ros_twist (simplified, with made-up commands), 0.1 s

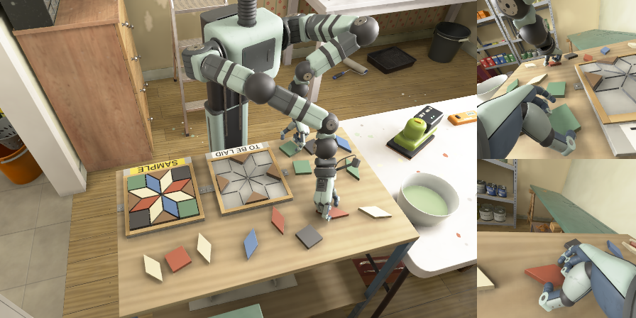R 682 -107 11, 43 20 -88, 41 -91 0, 27, tips 13 12 90, 13 67 92, 5 37 62, -8 34 56. L 391 -44 31, 3 -58 -81, -100 -5 0, 41, tips 13 -3 98, 13 -76 98, 5 -37 62, -8 -34 56. Base. Camera 1001 -658 874, -57 37 -73, 55 83 -1

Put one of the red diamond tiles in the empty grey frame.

right_twist: {linear: {x: -0.001, y: -0.001, z: -0.006}, angular: {x: 0.00, y: 0.00, z: 0.00}}
right_gripper: {position: 0.021}
right_thumb: {thumb_x: 0.005, thumb_y: 0.015, thumb_z: 0.000}
right_index: {index_x: 0.005, index_y: -0.015, index_z: 0.000}
right_middle: {middle_x: 0.000, middle_y: 0.000, middle_z: 0.000}
right_ring: {ring_x: 0.000, ring_y: 0.000, ring_z: 0.000}
left_twist: {linear: {x: 0.000, y: 0.000, z: 0.000}, angular: {x: 0.00, y: 0.00, z: 0.00}}
left_gripper: {position: 0.041}
left_thumb: {thumb_x: 0.000, thumb_y: 0.000, thumb_z: 0.000}
left_index: {index_x: 0.000, index_y: 0.000, index_z: 0.000}
left_middle: {middle_x: 0.000, middle_y: 0.000, middle_z: 0.000}
left_ring: {ring_x: 0.000, ring_y: 0.000, ring_z: 0.000}
cmd_vel: {linear: {x: 0.000, y: 0.000}, angular: {z: 0.00}}
